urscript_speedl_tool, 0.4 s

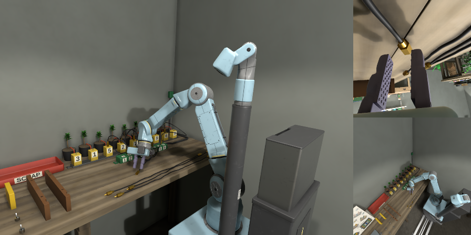R -152 477 946, -9 87 -49, 98 0 -19, 24. Base. Camera 510, 1 23 97, 100 -5 0

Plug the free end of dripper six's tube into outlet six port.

speedl(in_tool([0.002, -0.004, 0.044, 0.01, -0.01, 0.01]), a=5)
rq_move(170)
set_base([0.000, 0.000, 0.000])
